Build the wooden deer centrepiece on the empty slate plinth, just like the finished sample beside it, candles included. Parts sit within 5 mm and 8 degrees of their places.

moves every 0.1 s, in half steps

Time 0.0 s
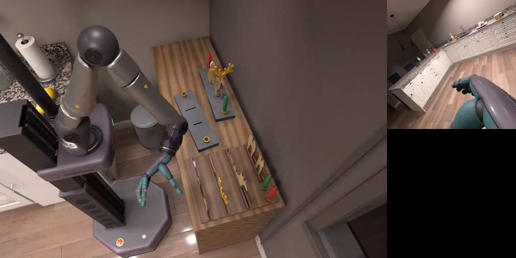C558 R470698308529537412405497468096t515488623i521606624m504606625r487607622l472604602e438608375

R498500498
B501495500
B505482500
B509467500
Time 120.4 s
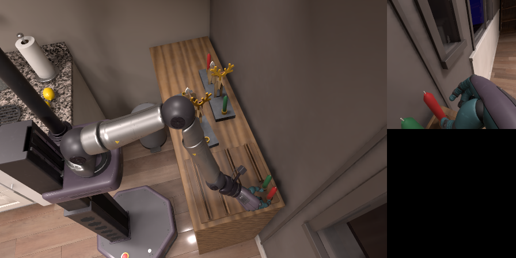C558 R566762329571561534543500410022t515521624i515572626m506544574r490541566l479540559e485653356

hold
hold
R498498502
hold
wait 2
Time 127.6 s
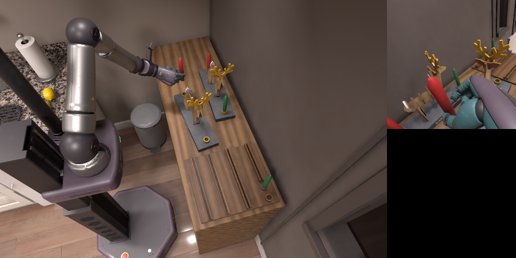C558 R479733474552562559575500434008t515530624i516560626m507545563r490543556l478542551e411630416

R495628534e499610566
R496626524500496502500e503608556
R498610512
R498588504
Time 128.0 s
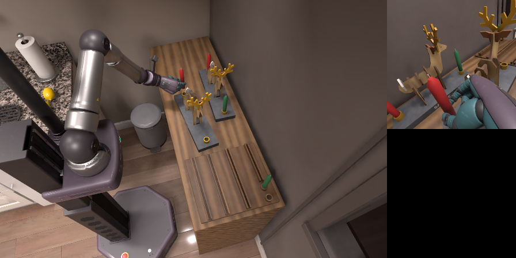C558 R478754479550562560577500436008t515530624i516560626m507545563r490543556l478542551e411648426

R498552498500498500500
R498524498
hold
hold
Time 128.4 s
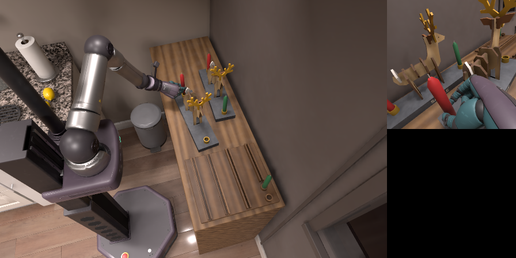C558 R478761479550562561577500436008t515530624i516560626m507545563r490543556l478542551e411654428

hold
hold
hold
R500496496
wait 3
R500498496
R500502494502500502500
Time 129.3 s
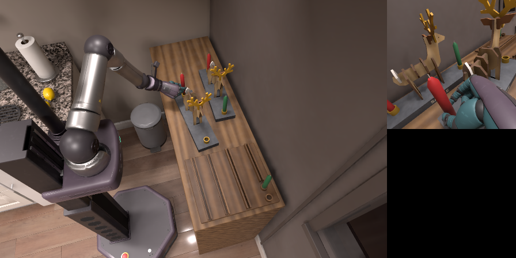C558 R478761479550562561577500436008t515530624i516560626m507545563r490543556l478542551e412654428

R502504492504500504500
R502508492504500504500
R502508494
R500510496
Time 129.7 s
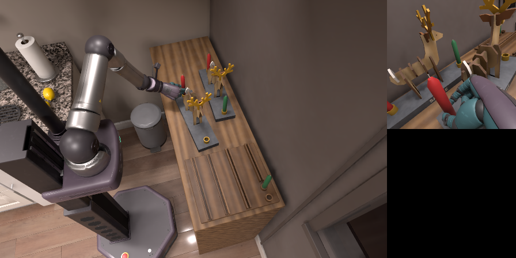C558 R479763478549562562577503437008t515530624i516560626m507545563r490543556l478542551e412654428

R498510498
R498510498
R498510498
R500512498
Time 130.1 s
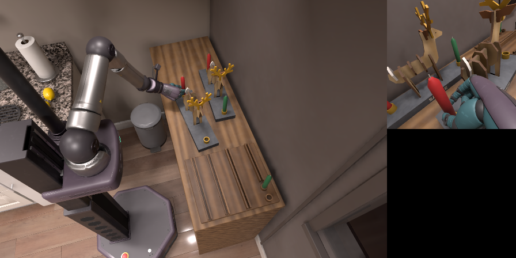C558 R479765479549562562577503436008t515530624i516560626m507545563r490543556l478542551e412656428

R500512496
R498512498
R498512498
R498514498
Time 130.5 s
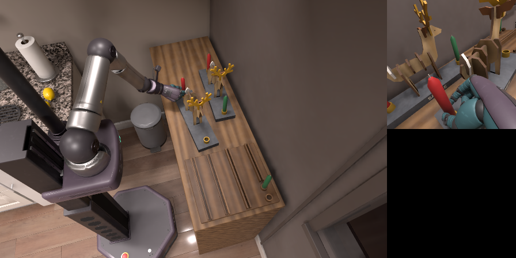C558 R479767479549561562577503436008t516530624i516560626m507545563r490543556l478542551e413658429

R498514498
R498514498t501518494i503481492
R498512498
R498508498
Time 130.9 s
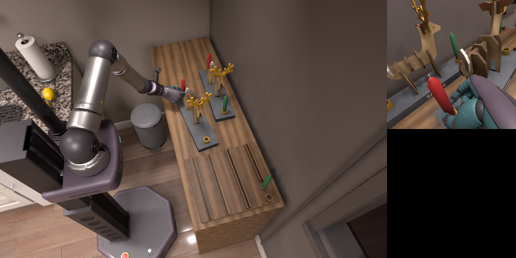C558 R479770479549562562577503437008t516530624i516560625m507545563r490543556l478542551e413660430

hold
hold
R498498498
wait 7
Ri503482493
Rt500508498i501491497
Rt500499500i500501500
Rt500498500i500502500
Rt500496500i500504500
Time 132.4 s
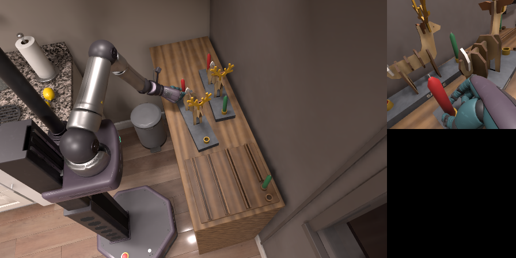C558 R478770479549562562577503437011t516528624i515563626m507545563r490543556l478542551e413660430

Rt500491500i500510500m500499503r500499502l500499502
Rt500493500i500510499r500497504l500499503
Rt500497500i500506500m500498507r500498507l501498506
Rm499499507l501499504
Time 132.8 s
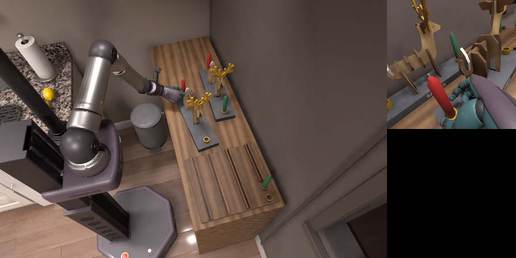C558 R478770479549562562577503437021t515521624i515572625m507543568r490540562l478540555e413660430

R494486488m499500506r500500504l500500503
R482466476m500500504l500500502
R471446463r500500502
R463434457r500500502
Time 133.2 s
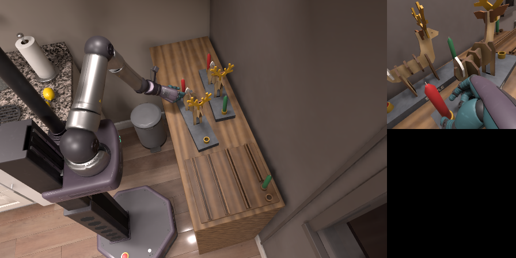C558 R475764475549562562577503437021t516522624i515572626m507543573r490540565l478540558e411655428

R461426443l501500501
R459418429500502500500
R464416409500504500500e469406455
R472420394500506500500l500499501e471410451
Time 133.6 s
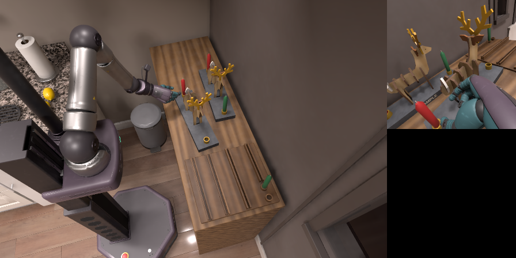C558 R469750462549562562577503436021t516522624i515572626m507543574r490540566l479540559e407640422

R484430382500508500500
R494438374500508500500
R506448370500510498500
R516456368498510498500
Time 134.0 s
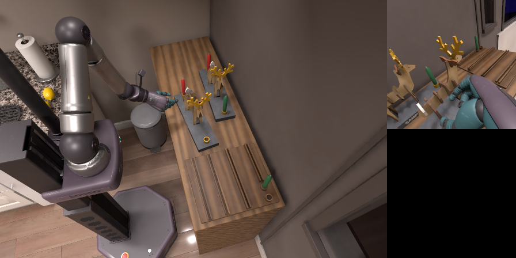C558 R468740441552561559573503432021t516522624i515572626m507543574r490540566l478539560e404626413

R528466367498510498500e507460466
R536472367500510500500e513468472
R542478367500508500500
R550482369500508500500
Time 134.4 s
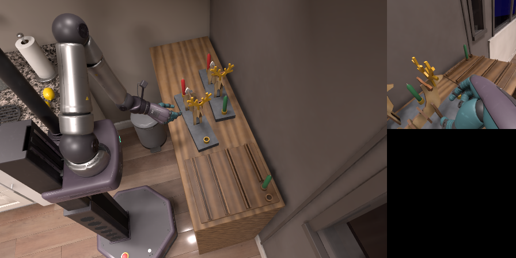C558 R475735418555562556570503429021t516522624i515572626m507543574r490540566l478539560e406620408

R558490371498510500500
R562494375500510500500
R568500379500510500500
R572502383500508500500
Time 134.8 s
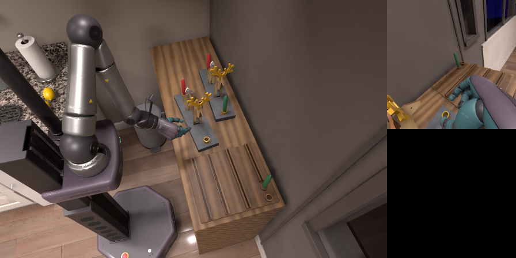C558 R486734397558562553566502425021t516522624i515572626m507543574r490540566l478539560e418620406

R578508387498508500500e598528492
R582512389498508500500e604532486
R586516392500510498500e608536480
R590518396500510498500e609536468
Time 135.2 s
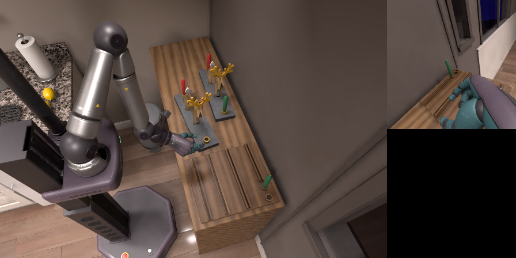C558 R501737378561562549562502422021t516522624i515572626m507543574r490540566l478539560e436625404

R594520400500510500500e605538462
R598524404500508500500e599538458
R600528410500508500500
R602530412498508500500
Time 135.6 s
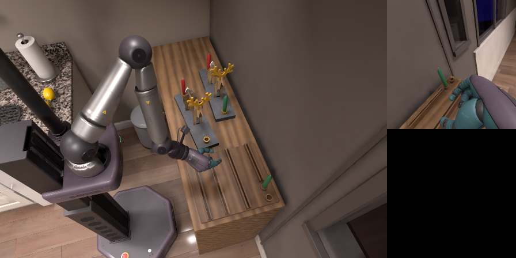C558 R518741362563562546558502419021t516522624i515572626m507543574r490540566l478539560e454632397

R605534418498510500500
R609536422498510498500
R611540430500510498500e569558459
R613544436500508500500e563562461
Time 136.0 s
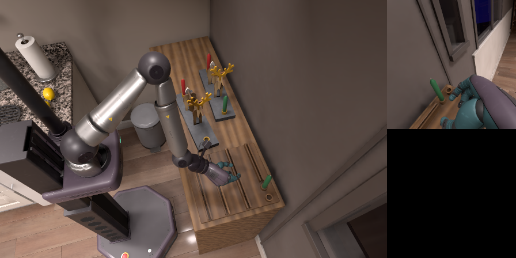C558 R538748349566562543554501416021t516522624i515572626m507543574r490540566l478539560e467640388

R613548442500508500500e559568465
R613554450498508500500
R603556464
R588556480500504500500
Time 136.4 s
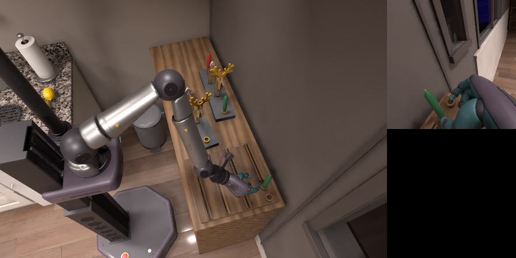C558 R557757341568562540551500414021t516522624i515572626m507543574r490540566l478539560e477652382

R558542491
R530522497
hold
hold
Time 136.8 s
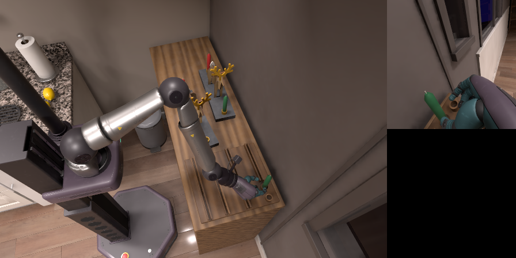C558 R563762341568562540550501413021t516522624i515572626m507543574r490540566l478539560e480659379

hold
R510516506500500498500
R522532512
R530548517500500498500e506562516
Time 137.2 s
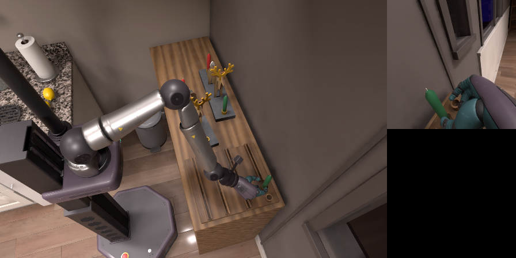C558 R565765342568562540550500413021t516522624i515572626m507543574r490540566l478539560e481661380

R532550517e506564514
R528544518e504558512
R522532514e504540504
R512520508
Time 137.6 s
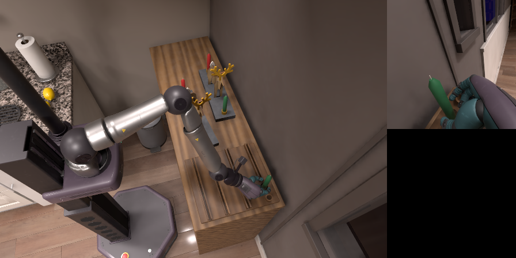C558 R570772345568561539550500413021t516522624i515572626m507543574r490540566l478539560e482671382

hold
hold
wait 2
Rt500504501i500495500
hold
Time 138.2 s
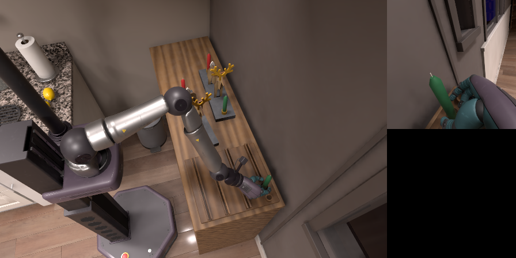C558 R571773345568561539550500413021t516522624i515572626m507543574r490540566l478539560e482672382

Rt499504500i499495500
Rt500506500i500494500
Rt500506500i500494500
Rt500505500i501494500
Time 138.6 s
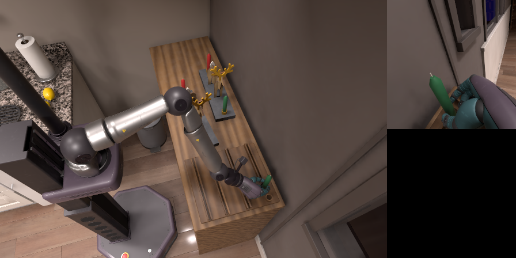C558 R571773345568561539550500413011t515528625i515565626m507543574r490540566l478539560e482672382

Rt500505500i501494500
Rt500507498i501492498r500500499
Rt501515495i502485494m500500497r500500497l501501498
Rt502521492i503480491
